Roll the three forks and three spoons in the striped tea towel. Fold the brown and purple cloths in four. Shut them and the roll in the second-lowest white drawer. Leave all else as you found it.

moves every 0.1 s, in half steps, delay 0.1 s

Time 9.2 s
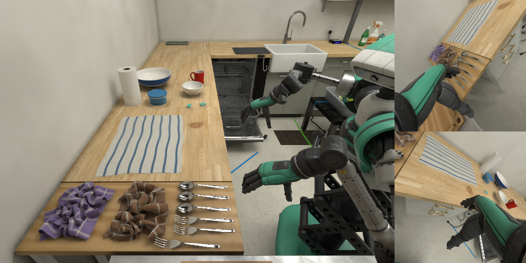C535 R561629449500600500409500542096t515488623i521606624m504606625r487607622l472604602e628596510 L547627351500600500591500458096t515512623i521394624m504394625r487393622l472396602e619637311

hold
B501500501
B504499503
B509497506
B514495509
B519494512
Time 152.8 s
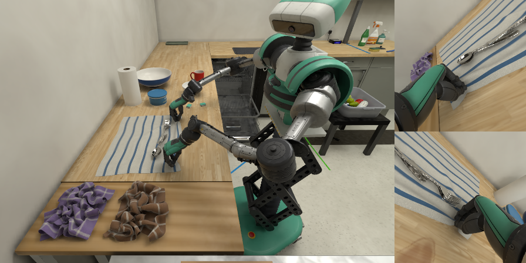C535 R466661511496600500400496498000t516538625i522552626m504548626r488547622l472549609e554605570 L470663424497600500600503499000t514456623i523455624m504453625r488453622l473451609e550602358

R503488500 L503486500
R506478500 L504478501
R506476500 L506476500
R504482501 L506480500
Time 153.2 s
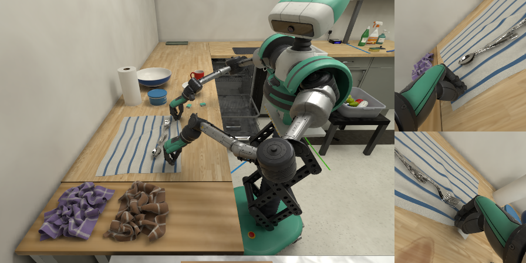C535 R466658511496600500400496498000t516539624i522552626m504548626r488547622l472549609e554604570 L471660424497600500600503498000t513455623i523455624m504452625r488453622l473451609e551601357

R503490500 Lt502498499i497501499m500499499r500498500l500499500
R501496501 Li497498500r500496500l500496500
L500500500t502496499i498500500m500500499
Lt503494498
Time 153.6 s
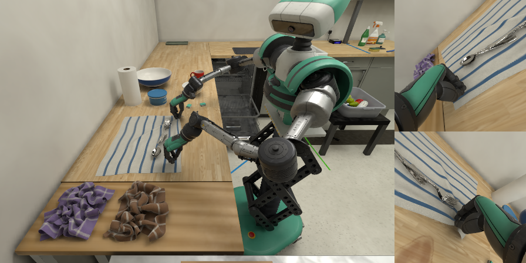C535 R467656511497600501400497498000t516539624i522552626m504548626r488547622l472549609e555603571 L471658424497600500600503499000t512458623i521453624m504451625r488451622l473449609e551600356

Lt502499499i501498500m500499500
Lt502500500
hold
Lt502499499
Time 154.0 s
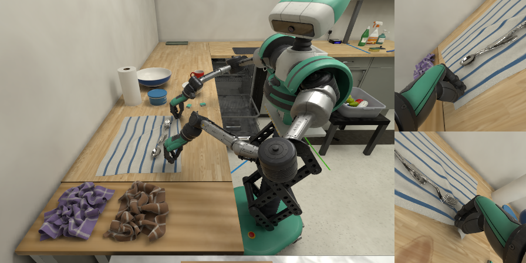C535 R467656511497600500400497498000t516539624i522552626m504548626r488547622l472549609e555603571 L471658424497600500600503499000t512458623i522453625m504449625r488449622l473447609e551600356

Lt502499499
Li501497501
Lm500501500
Lt501499500
hold
hold
Lt501499499
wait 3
Lm500501499
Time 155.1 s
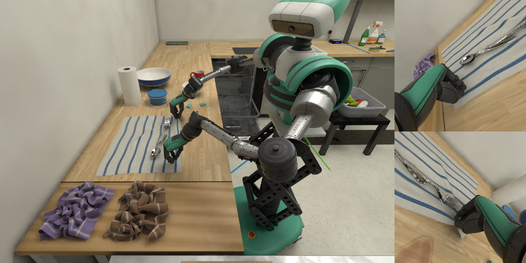C535 R467656511497600500400497498000t516539624i522552626m504548626r488547622l472549609e555603571 L471658424497600500600503499000t512459622i522452625m504450625r488449622l473447609e551600356

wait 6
Li500498500
Lt502498500
hold
hold
hold
Lt501498500
hold
hold
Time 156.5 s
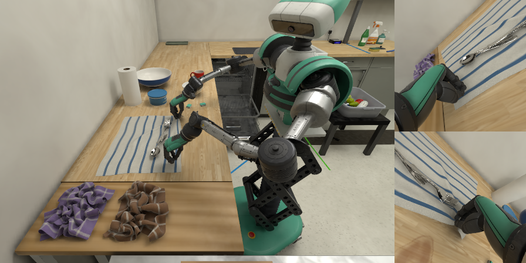C535 R467656511497600500400497498000t516539624i522552626m504548626r488547622l472549609e555603571 L471658424497600500600503499000t512459623i522453625m503450625r488449622l473447609e551600356

hold
Lt501499499i501497501
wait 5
Ri498487495 Li500498500
Lt501498500
hold
hold
hold
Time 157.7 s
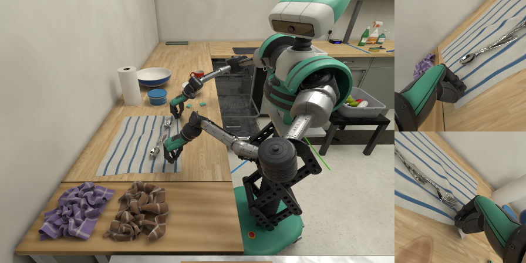C535 R467656511497600500400497498000t515540624i521552626m504548626r488547622l472549609e555603571 L471658424497600500600503499000t512459623i522452625m503450625r488449622l473447609e551600356

hold
hold
hold
hold
hold
Lt501499499
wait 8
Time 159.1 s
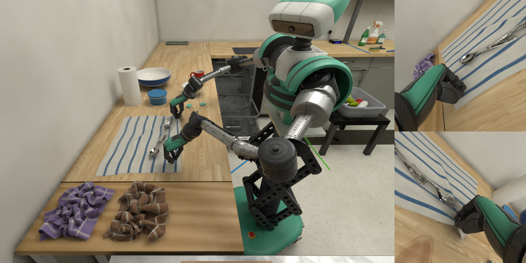C535 R467656511497600500400497498000t515540624i521552626m504548626r488547622l472549609e555603571 L471658424497600500600503499000t512459622i522453625m503450625r488449622l473447609e551600356

L496500499500500497500i502496501
L490502499t501504501i501491502m500496501r500495500l499495501
L489502498498500496500t501514502i502479504m499484502r499485501l499490501
L490502499500500494500t501522501i502475502m500480502r500482500l499481500
L493500499t501519501i501477500m501481500l500483499
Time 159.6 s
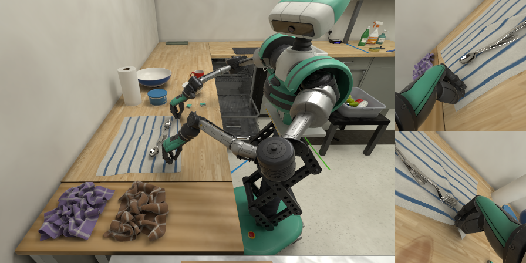C535 R467656511497600500400497498000t515540624i521552626m504548626r488547622l472549609e555603571 L470658424499600500600501498003t513464623i523447626m503445626r487444622l472442610e550600357

L497500500i499487498m501489499r501491499l501488499
Lt501504500i498494498r500493500l501493499
Lr500495500
Li499500499
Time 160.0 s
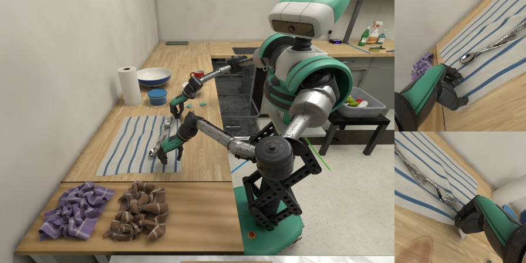C535 R467656511497600500400497498000t515540624i521552626m504548626r488547622l472549609e555603571 L469659423501600500600499498041t514482624i523425626m504426626r488428622l472425609e549600358

Lt500499500
Lt501499501i499501500
Lt501499500
hold
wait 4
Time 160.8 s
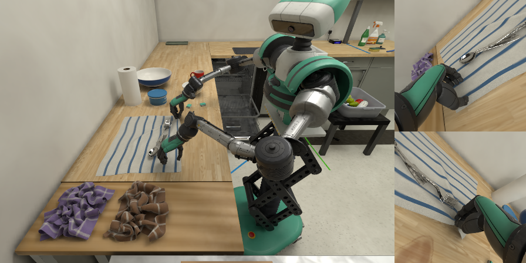C535 R467656511497600500400497498000t515540624i521552626m504548626r488547622l472549609e555603571 L469659423501600500600499499040t515481624i521426626m504426626r488425622l472423609e549600358

hold
L500504500
L500510500
L500514500
L500514500
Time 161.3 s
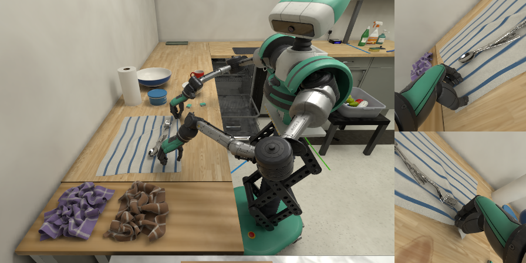C535 R467656511497600500400497498000t515540624i521552626m504548626r488547622l472549609e555603571 L469660424501600500600499498040t515481624i521426626m504426626r488425622l472423609e549601358

hold
hold
hold
hold
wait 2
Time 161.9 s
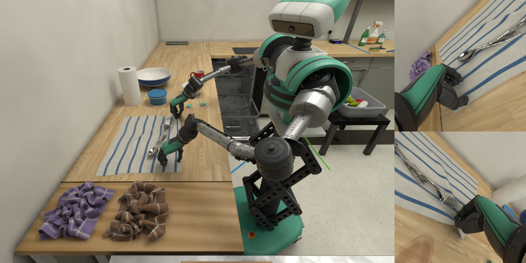C535 R467656511497600500400497498000t515540624i521552626m504548626r488547622l472549609e555603571 L469662424501600500600499498040t515481624i521426626m504426626r488425622l472423609e549601358

L500502500
L500504500
L500508500
L501508499
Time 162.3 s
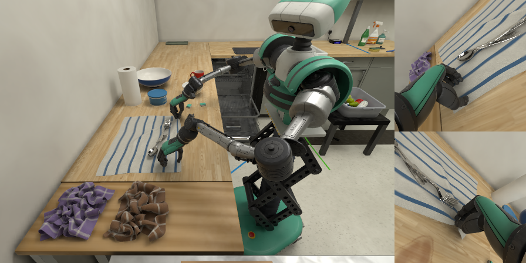C535 R467656511497600500400497498000t515540624i521552626m504548626r488547622l472549609e555603571 L469662423501600500600499499040t515481624i521426626m504426626r488425622l472423609e549602358

L503510500
L503512500
hold
R499500499
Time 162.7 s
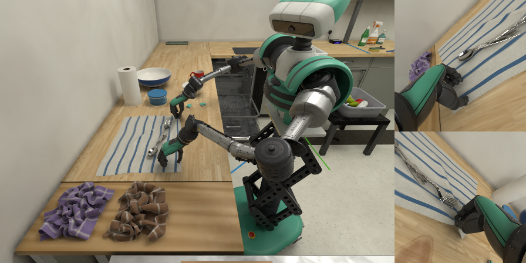C535 R467656511496600500400496498000t515540624i521552626m504548626r488547622l472549609e555603571 L469663423500600500600500499040t515481624i521426626m504426625r488425622l472423609e549602358

hold
Lt500500501
Lm500499500
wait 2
L500510500t500496500i500505500m500504500r500504500l500505500
L499510499t500494500i500506500m500505500r500505500l500506500
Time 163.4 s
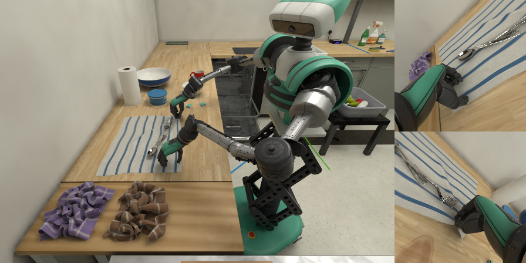C535 R467656511496600500400496498000t515540624i521552626m504548626r488547622l472549609e555603571 L469663424500600500600500499040t515480625i521426626m504425625r488425622l472423609e549602359

L497510500m500505500r500505500l500506500
L496510499t500494500i500506500m500505500r500505500l500505500
Lt501494500i500506500m500505500r500505500l500505500
L496510499t501494500i500506500m500505500r500505500l500505500
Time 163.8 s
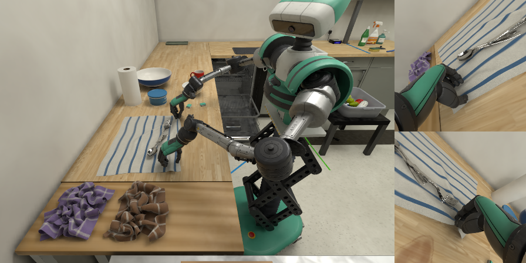C535 R467656511496600500400496498000t515540624i521552626m504548626r488547622l472549609e555603571 L468663424501600500600499498030t514477625i521432626m504432625r488432622l472431609e549602359

L496510499t501493499i500507499m500505500r500505500l500505500
L496510499t500493499i500507499m500505500r500505500l500505500
L496510499t500493500i500506500m500505500r500505500l500505500
L496510499t500495500i500505500m500505500r500506500l500505500
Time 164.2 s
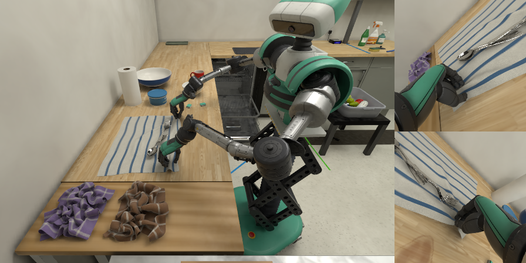C535 R467656511496600500400496498000t515540624i521552626m504548626r488547622l472549609e555603571 L467663424501600500600499499018t515471624i521439625m504438625r488438622l472437609e548602359

L496510499t500495500i500505500m500505500r500506500l500505500
L496510499t501493500i500506500m500505500r500506500l500505500
L496510499i500506500m500505500r500506500l501505500
L496510499t501492499i500507499m500505500r500506500l501505500
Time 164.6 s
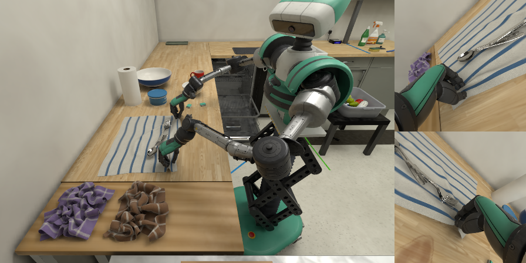C535 R467656511496600500400496498000t515540624i521552626m504548626r488547622l472549609e555603571 L466662424501600500600499499008t514467625i521444626m504444625r488446622l472443609e548602360

L496510499t500492499i500507499m500505500r500506500l500505500
Lt500497499i500506499m500505500r500505499l500505500
Lm500506500l500504500
Lt501491498m500502499
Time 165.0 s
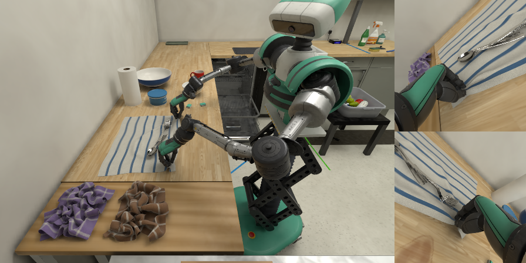C535 R467656511496600500400496498000t515540624i521552626m504548626r488547622l472549609e555603571 L466663424501600500600499498000t514464625i521450626m504450626r487452622l472449609e547602360

Lt502482495i499507498m500503498
Lt503474491i499510496m501504497
Li499512495
hold
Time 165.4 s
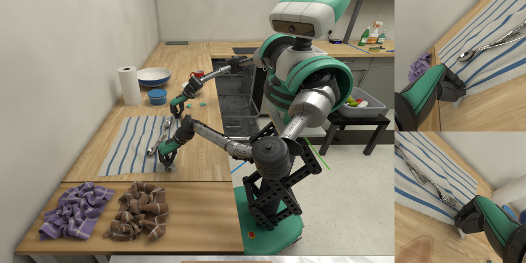C535 R467656511496600500400496498000t515540624i521552626m504548626r488547622l472549609e555603571 L466663424501600500600499498000t515462625i522450626m504451625r488453621l472451609e547602360

Lt502476490m500506497
Lt502476491i496512495
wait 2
L501500499
L504498498i496513494
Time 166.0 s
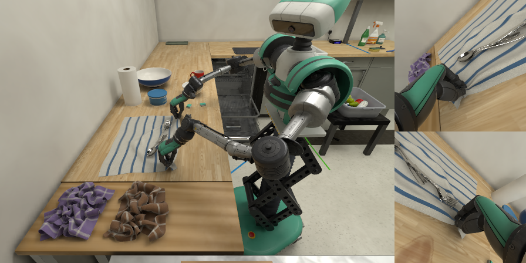C535 R467656511496600500400496498000t515540624i521552626m504548626r488547622l472549609e555603571 L465663424500600500600500498000t514461625i523450626m504451625r488453621l472451609e548602360

L507490498
L510482498
L508478500
L506484500
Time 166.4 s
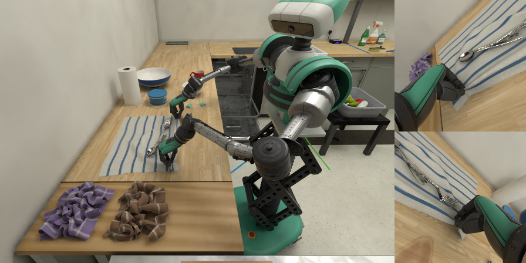C535 R467656511497600500400497498000t515540624i521552626m504548626r488547622l472549609e555603571 L467661423501600500600499499000t511460625i517449625m503450626r488453621l472451609e548602359

L503492500
L501496499
hold
hold
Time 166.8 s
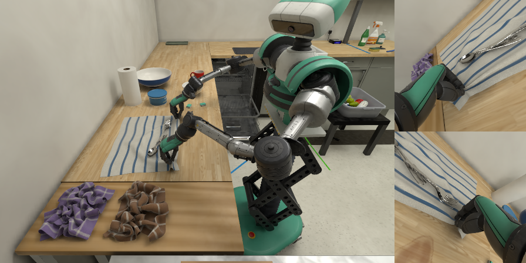C535 R467656511497600500400497498000t515540624i521552626m504548626r488547622l472549609e555603571 L467659424501600500600499499000t511460625i517449626m503450626r488453621l472451609e548601359

hold
R508500500 L508500500
R517500499 L516500501
R527500500 L527500500
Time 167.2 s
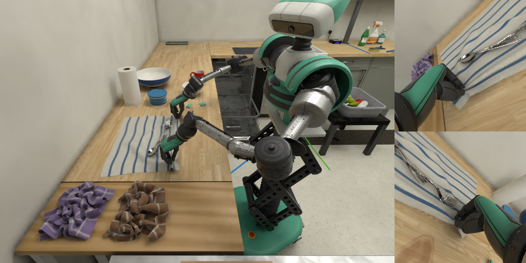C535 R468656511496600500400497498000t515540624i521552626m504548626r488547622l472549609e555603571 L468659424501600500600499498000t511460625i517449626m503450626r488453621l472451609e549601358

R535500500 L535500500
R538500500 L540502501
R537500501500500497500 L538500500
R537502501 L537500501
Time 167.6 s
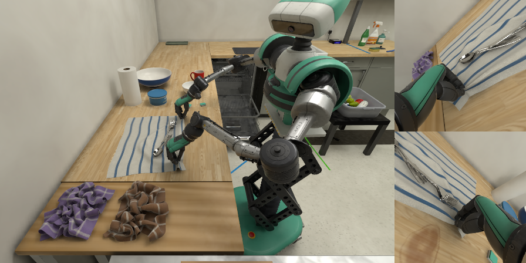C535 R475657511496600500400496498000t515540624i521552626m504548626r488547622l472549609e558603574 L475659424500600500600500499000t511460625i517449626m503450626r488453621l472451609e552601356

R537502498 L535502500
R537502498 L537502501
R538500500 L538500500
R537500501500500497500 L540500501
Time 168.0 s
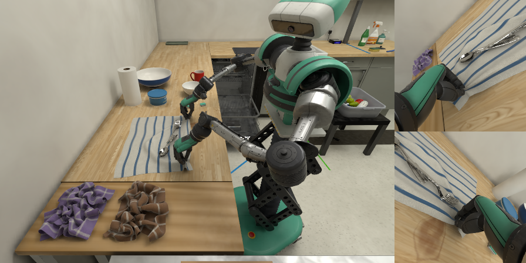C535 R482657511497600500400497498000t515540624i521552626m504548626r488547622l472549609e562603577 L483659424501600500600499499000t511460625i517449626m503450626r488453621l472451609e555601353

R538500500 L538500500
R537502498 L538502500
R535502500 L537502501e514492488
R537502501 L537500501e512490490
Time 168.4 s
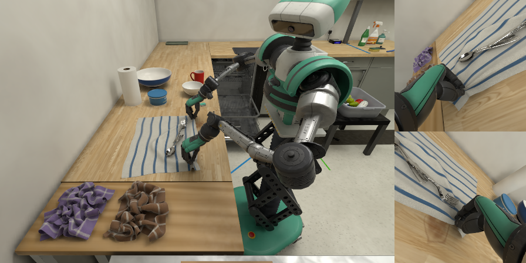C535 R490657511498600500400498498000t515540624i521552626m504548626r488547622l472549609e566601580 L491659424501600500600499499000t511460625i517449626m503450626r488453621l472451609e559600350

R538500500 L537500501e514492488
R537500498500500497500 L538500500
R537502498 L538500500
R535500500 L538500500
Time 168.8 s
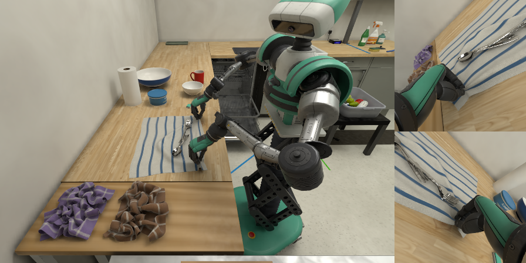C535 R497658511499600500400499498000t515540624i521552626m504548626r488547622l472549609e570600582 L499659424500600500600500499000t511460625i517449626m503450626r488453621l472451609e562598348

R535500500 L537502501
R531500499 L530502500
R524502500 L521500501
L513500501
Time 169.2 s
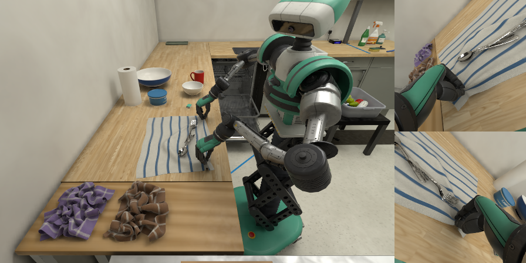C535 R504658511499600500400499498000t515540624i521552626m504548626r488547622l472549609e573599584 L505660424501600500600499499000t511460625i517449626m503450626r488453621l472451609e565598346

R503500500
hold
L499500499499500501500
hold
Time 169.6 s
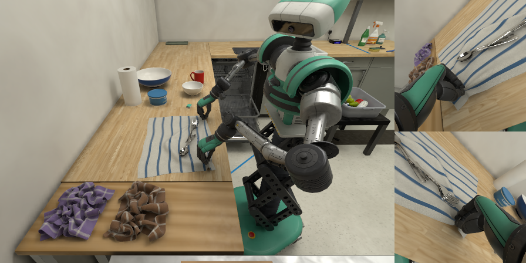C535 R505658511500600500400500498000t515540624i521552626m504548626r488547622l472549609e574598584 L506660424501600500600499499000t511460625i517449626m503450626r488453621l472451609e566598346

hold
hold
hold
L500498500
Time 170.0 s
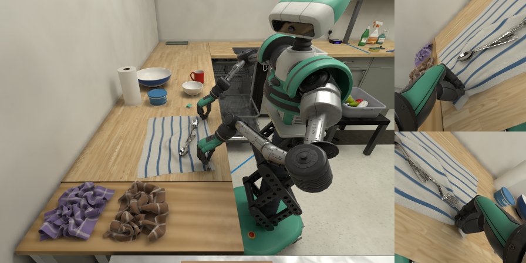C535 R505658511500600500400500498000t515540624i521552626m504548626r488547622l472549609e574598584 L506660424500600500600500499000t511460625i517449626m503450626r488453621l472451609e566598346

hold
hold
hold
hold
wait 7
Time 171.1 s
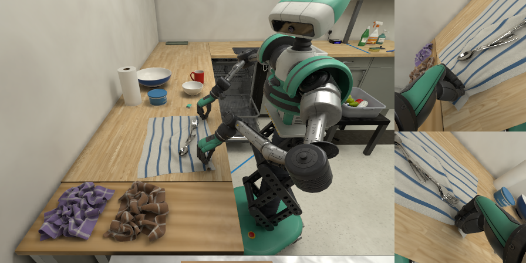C535 R505658511500600500400500498000t515540624i521552626m504548626r488547622l472549609e574599584 L506660424500600500600500498000t511460625i517449626m503450626r488453621l472451609e566598346

hold
L501502501t505482493i503510496m501503498r499496501l499496501
Lt504502499i503495501m500487501r499484502l497485503
L500504500t503523500i503473501m500472501r499468502l498472502
L500504500t502530500i501471500m500470500r499469500l500472500
L500506500t501527500i500478499m501480499r501481498
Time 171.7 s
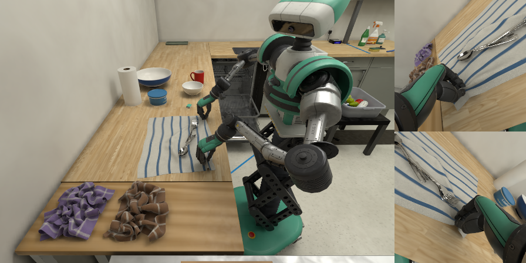C535 R505658511500600500400500498000t515540624i521552626m504548626r488547622l472549609e574598584 L506660424500600500600500499009t514464624i521442627m503438627r486438623l469436612e566598346

Lt500513499i500488498m501491498r501491498l502491498
L500504500i500495499l502494498
Lm500498500
L501502501
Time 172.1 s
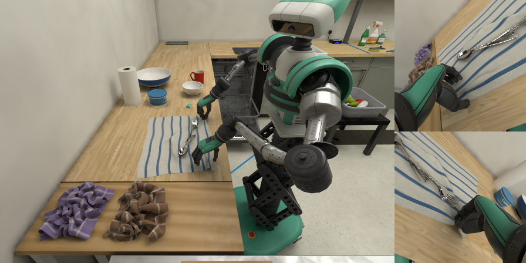C535 R505658511500600500400500498000t515540624i521552626m504548626r488547622l472549609e574598584 L506661424500600500600500498057t515490624i521418625m504417625r487417621l472417610e566598346

hold
hold
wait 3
L500480500
L497462500
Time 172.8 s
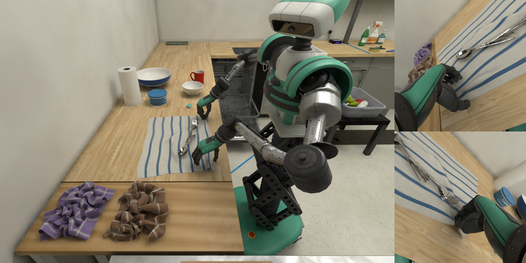C535 R505658511500600500400500498000t515540624i521552626m504548626r488547622l472549609e574598584 L506661424500600500600500498059t515490624i521417625m504416625r487416621l472414609e566599346

L492454503500502500500
L486460509500504500500
L477476514500508500500
L465490517500510500500
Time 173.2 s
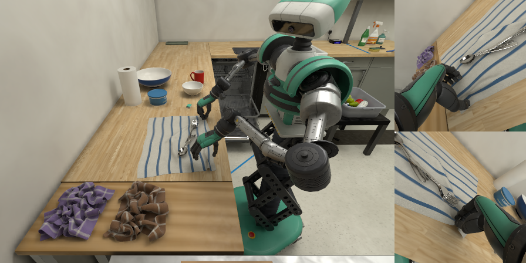C535 R505658511500600500400500498000t515540624i521552626m504548626r488547622l472549609e574598584 L505653425500600500600500497059t515490624i521417625m504416625r487416621l472414609e565597346

L453496525500512500500
L442498531500512500500e459508527
L429500538503512500500
L422498540501512501500
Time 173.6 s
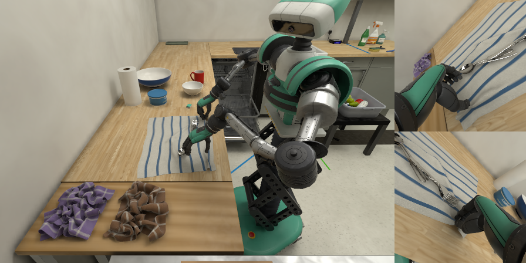C535 R505658511500600500400500498000t515540624i521552626m504548626r488547622l472549609e574598584 L496652430500600500599500489059t515490624i521417625m504416625r487416621l472414609e558598350

L432498538501510501500
L447498531500508500500
L470498515
L490498505
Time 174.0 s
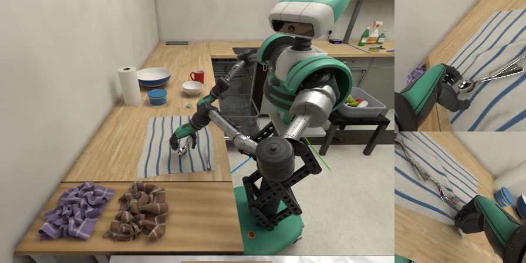C535 R505658511500600500400500498000t515540624i521552626m504548626r488547622l472549609e574598584 L482652438501600500598499482059t515490624i521417625m504416625r487416621l472414609e549601358

hold
hold
hold
hold
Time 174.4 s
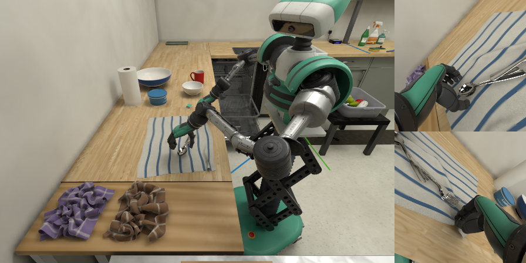C535 R505658511500600500400500498000t515540624i521552626m504548626r488547622l472549609e574598584 L480652438500600500598500481059t515490624i521417625m504416625r487416621l472414609e548601359

L500502500
L500504500
L500508500
L499512501501502501500
L499512501
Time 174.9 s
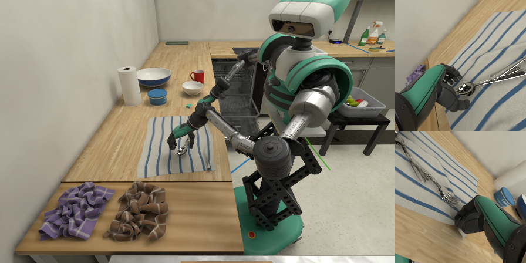C535 R505658511500600500400500498000t515540624i521552626m504548626r488547622l472549609e574598584 L480653438500600500598500481059t515490624i521417625m504416625r487416621l472414609e548601359

L499512499
L499512499
L497512500500502500500
L499510501
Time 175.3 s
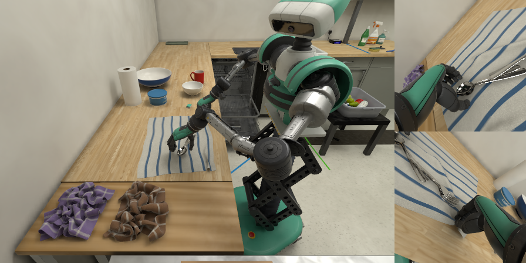C535 R505658511500600500400500498000t515540624i521552626m504548626r488547622l472549609e574598584 L480656438500600501598500480059t515490624i521417625m504416625r487416621l472414609e549602359

L499510501
L499510501499502501500
L499512499
L499512499
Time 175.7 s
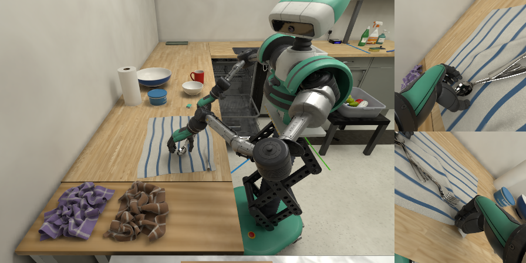C535 R505658511500600500400500498000t515540624i521552626m504548626r488547622l472549609e574598584 L479658438500600500598500479059t515490624i521417625m504416625r487416621l472414609e549603360

L499512499
L499510501
L499510501500502500500
L500506500
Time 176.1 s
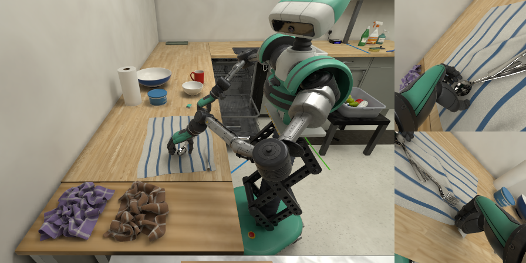C535 R505658511500600500400500498000t515540624i521552626m504548626r488547622l472549609e574598584 L479661438499600500598501478059t515490624i521417625m504416625r487416621l472414609e549604360

hold
L500500500
hold
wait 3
L504498498500498500500
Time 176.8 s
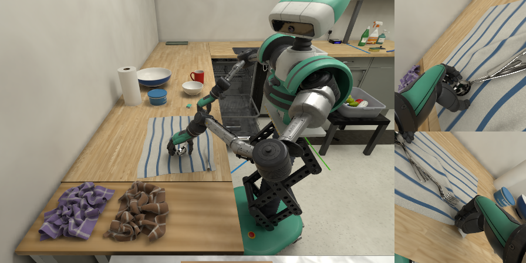C535 R505658511500600500400500498000t515540624i521552626m504548626r488547622l472549609e574598584 L479662438500600500597500478059t515490624i521417625m504416625r487416621l472414609e549604360

L511498497500494500500
L518498495500492500500e505496491
L522500496500490500500e505496491
L524498495500488500500
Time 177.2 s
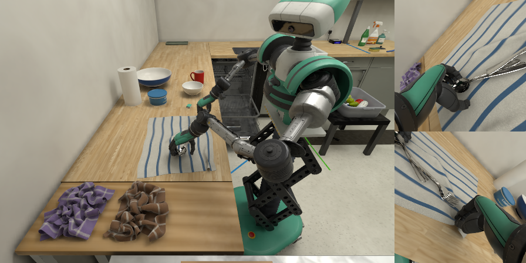C535 R505658511500600500400500498000t515540624i521552626m504548626r488547622l472549609e574598584 L481661438499600500598501482059t515490624i521417625m504416625r487416621l472414609e550604359

L525500496501488499500
L525500496501490499500
L527500497500490500500
L525500499500488500500
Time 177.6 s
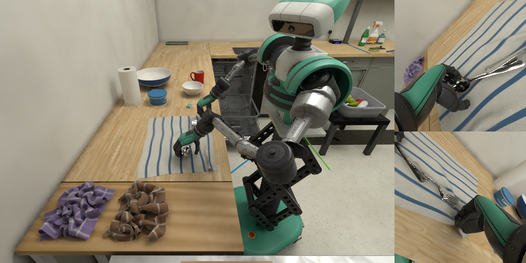C535 R505658511500600500400500498000t515540624i521552626m504548626r488547622l472549609e574599584 L487661437500600501599500490059t515490624i521416625m504416625r487416621l472414609e551604358

L524500500500486500500
L524500500499486499500
L526500502499488499500
L525500499500488500500
